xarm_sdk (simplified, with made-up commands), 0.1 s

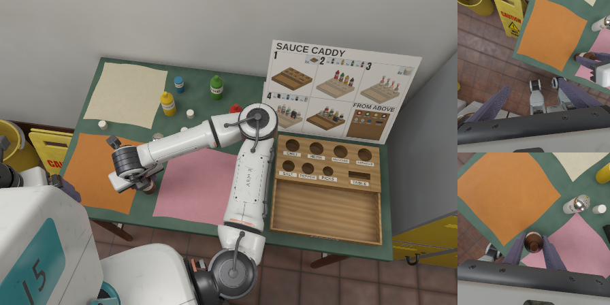R 394 -105 881, 17 3 -99, 17 -99 0, 42. L 355 114 1032, 0 0 -100, 0 -100 0, 128. Base. Camera 13 -212 1838, 36 -15 -92, -36 -93 1
right.set_servo_cartesian([393.7, -104.9, 881.1, 180.0, -9.9, 9.6])
right.set_gripper_position(280)
left.set_servo_cartesian([355.3, 113.5, 1031.6, 179.9, 0.0, 0.1])
left.set_gripper_position(850)
base.move(0.0, 0.0, 0.0)

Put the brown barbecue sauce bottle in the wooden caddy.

right.set_gripper_position(255)
base.move(-0.2, 0.0, 0.0)
